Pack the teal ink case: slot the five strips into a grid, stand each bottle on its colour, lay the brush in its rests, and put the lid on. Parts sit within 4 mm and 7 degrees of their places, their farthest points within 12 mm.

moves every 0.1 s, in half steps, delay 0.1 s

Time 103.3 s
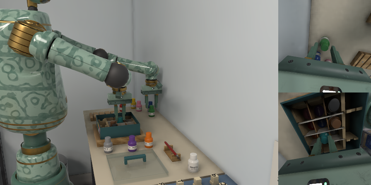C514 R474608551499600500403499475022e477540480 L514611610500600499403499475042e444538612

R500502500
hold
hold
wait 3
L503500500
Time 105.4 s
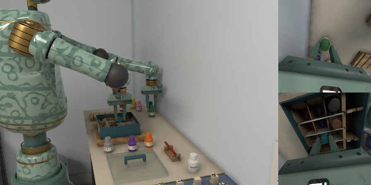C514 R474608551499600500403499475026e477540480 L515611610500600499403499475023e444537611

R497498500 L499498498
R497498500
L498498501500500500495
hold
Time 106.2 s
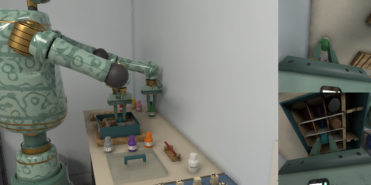C514 R474607551499600500403499474026e478539480 L514609610500600499403499475023e444537612

R496442495 L499444498
R494424482 L494422495
R488442441 L480408477
R482474401500500500515 L463410455
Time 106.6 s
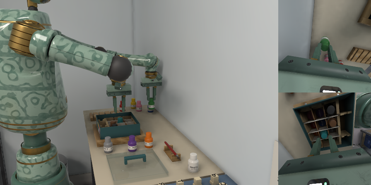C514 R472594543499600500403499474032e481532474 L512592607500600499403500475023e441535621

R478492381 L444436432e476492548
R477498377 L429466416498500501500
R476500380e473496382 L419488411
R478502381 L418496409
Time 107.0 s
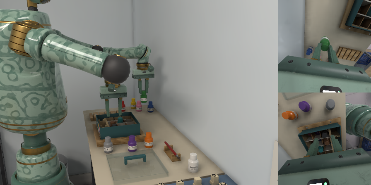C514 R468593520500600501403500474041e478530448 L498585591501600499403501475023e436535630

R478512391 L420500408
R481522409 L420500405
R489528443 L419500406
R495528476 L422504411
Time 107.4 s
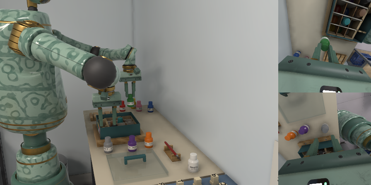C514 R465597501499600500403499474041e470529430 L481585571500600499403500475023e436536629

R498518494 L438520429
L458534451e497530477
L477538473
L491530492
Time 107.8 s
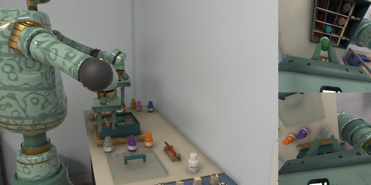C514 R465599500499600500403499474041e469530429 L471591561499600499403499475023e437541624

L497518500
hold
hold
L499498498
hold
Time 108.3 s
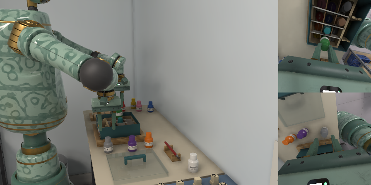C514 R465599500499600500403499474041e469530429 L471593560499600499403499475023e436542624

hold
L500500500
L500504500
L500508500
L498510501502500499500
L497510500
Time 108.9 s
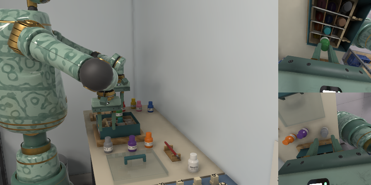C514 R465599500499600500403499474041e469530429 L471595560499600499403499475023e435543624

L497510500
L500510500
L500510500
L500510500
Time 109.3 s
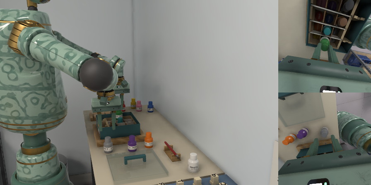C514 R465599500499600500403499474041e469530429 L471597560500600500403500475023e435545623

L498512501
L498510501
L500510500
L500510500
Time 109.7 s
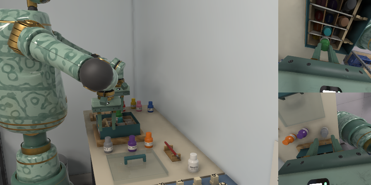C514 R465599500499600500403499474041e469530429 L471600560500600500403500475023e434546623

L499510498
L497510500
L498510501
L500510500
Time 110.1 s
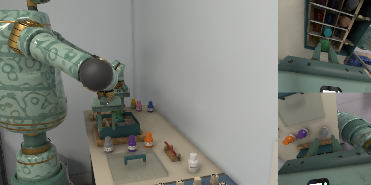C514 R465599500499600500403499474041e469530429 L471602560500600500403500475023e433548623

L500510500
L500510500
L500510500
L497510500
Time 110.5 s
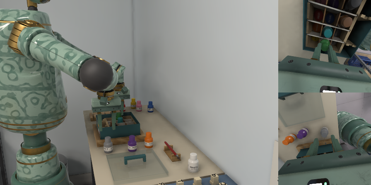C514 R465599500499600500403499474041e469530429 L471605560500600499403500475023e433549622

L497512500
L500512500
L500510500
L500508500
